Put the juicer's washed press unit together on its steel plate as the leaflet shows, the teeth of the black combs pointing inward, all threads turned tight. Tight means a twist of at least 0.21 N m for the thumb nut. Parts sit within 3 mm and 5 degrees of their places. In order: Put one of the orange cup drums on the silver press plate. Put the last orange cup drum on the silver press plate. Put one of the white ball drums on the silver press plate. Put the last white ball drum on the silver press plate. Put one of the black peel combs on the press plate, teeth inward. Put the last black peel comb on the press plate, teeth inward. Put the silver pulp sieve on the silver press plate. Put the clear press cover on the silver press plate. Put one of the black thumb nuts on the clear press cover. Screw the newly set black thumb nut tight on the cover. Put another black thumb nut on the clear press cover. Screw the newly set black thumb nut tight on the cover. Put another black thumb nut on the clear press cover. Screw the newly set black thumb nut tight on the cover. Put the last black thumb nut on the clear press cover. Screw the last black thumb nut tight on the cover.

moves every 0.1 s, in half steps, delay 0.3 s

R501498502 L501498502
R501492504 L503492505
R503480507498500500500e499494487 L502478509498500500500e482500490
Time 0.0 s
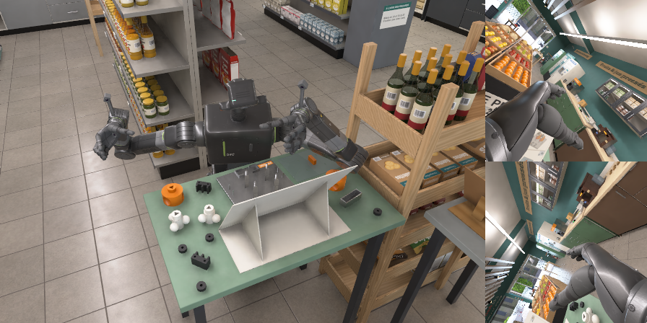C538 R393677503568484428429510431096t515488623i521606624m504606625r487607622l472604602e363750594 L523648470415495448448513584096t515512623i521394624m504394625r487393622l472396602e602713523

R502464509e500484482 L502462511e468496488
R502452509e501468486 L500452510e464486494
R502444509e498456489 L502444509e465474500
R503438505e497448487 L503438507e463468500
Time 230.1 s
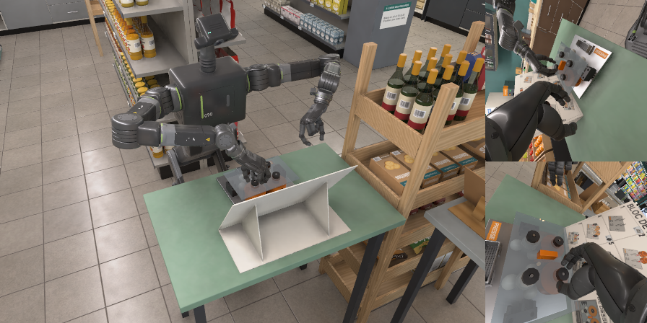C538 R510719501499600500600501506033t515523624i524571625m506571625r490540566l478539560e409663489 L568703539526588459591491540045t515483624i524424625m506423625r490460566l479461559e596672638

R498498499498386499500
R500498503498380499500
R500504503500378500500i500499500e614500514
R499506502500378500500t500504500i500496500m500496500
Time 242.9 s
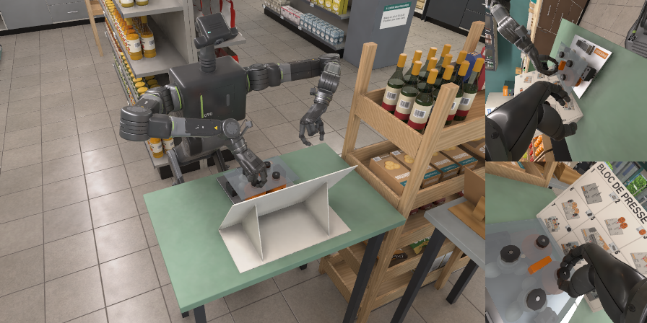C538 R510722501500600500569500428021t516529624i524565625m506566625r489543556l478542551e423651492 L568703539526588459591491540045t515483624i524424625m506423625r490460566l479461559e595672638

R499498502500598503500t500502500i500499500m500499500
R496498502500570500500t500499500i500501500m500501500e559508518
R496498502500536500500t500499500i500502500m500502500
Rt500498500i500502500m500502500
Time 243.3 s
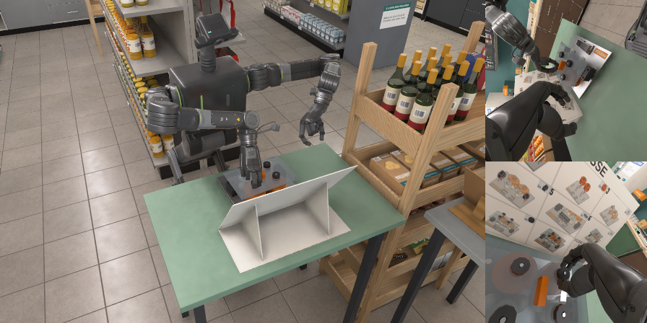C538 R510722501500600500494500400022t516529624i523565625m506566625r489543556l478542551e443650497 L568703539526588459591492540045t515483624i524424625m506423625r490460566l479461559e596672638

Rt500498500i500503500m500502500
Rt500497500i500503500m500502500
Rt500498500
Rt500498500r500499502l500499501
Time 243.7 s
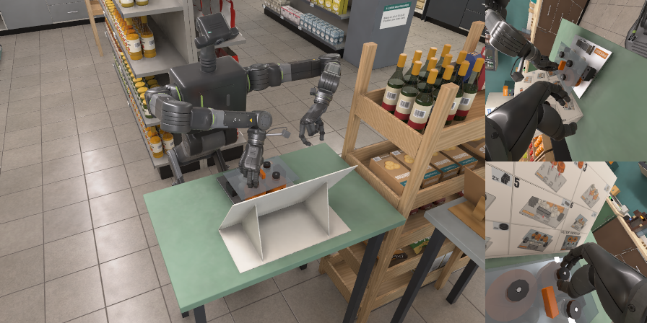C538 R510722501500600500471500404026t515527624i524567625m506568625r489543556l478542551e447651498 L568703539526588459591491540045t515483624i524424625m506423625r490460566l479461559e596672638

R499500502i500501500m500501500r500498506l501498506
Rr500499504l500499504
R499498502t500499500r501498504l500499503
Rr500499505l500500502
hold
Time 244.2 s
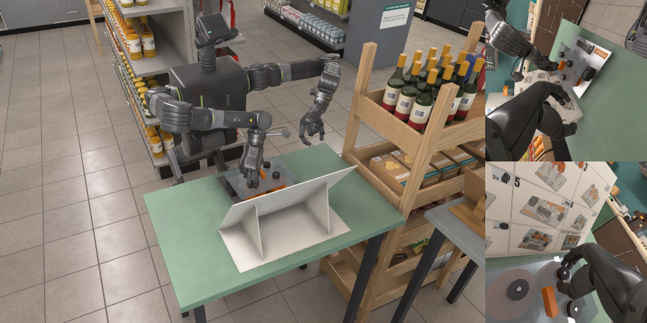C538 R510722501500600500471500404031t515524624i524570625m506570625r490541558l478540552e447651498 L568703539526588459591491540045t515483624i524424625m506423625r490460566l479461559e596672638

hold
R497498500498490499500r500500502l501500502
R497498500498478499500
R497498500500460500500
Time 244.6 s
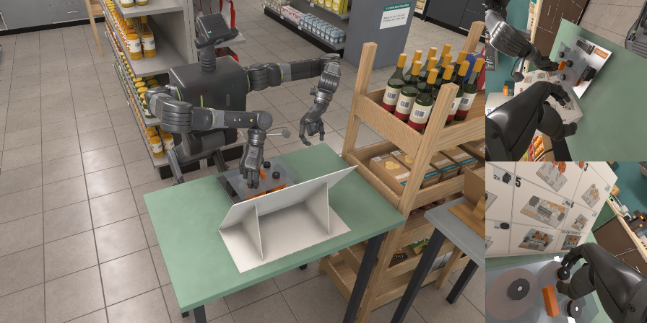C538 R510722501500600500471500404033t515523624i524571625m506571625r490540565l478540557e447651498 L568703539526588459591491540045t515483624i524424625m506423625r490460566l479461559e596672638

R497498500500444500500l500500501
R497498500501420498500e433490483
R496498499501400498500
R494498501500388500500
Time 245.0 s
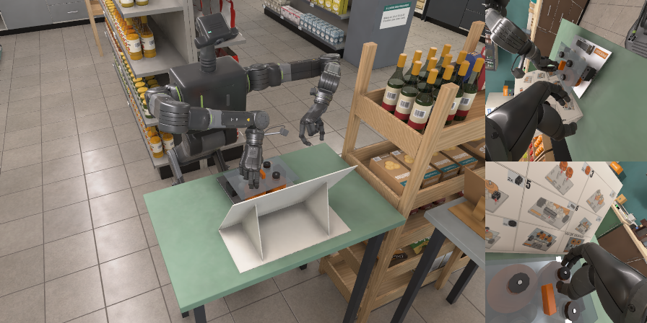C538 R510722501499600500490500400033t515523624i524571625m506571625r490540566l479540558e442650497 L568703539526588459591492540045t515483624i524424625m506423625r490460566l479461559e596672638

R494498501500388500500e397516481
R497494500501392498500
R497490500501402498500e427502498
R497492500501410498500e449498502
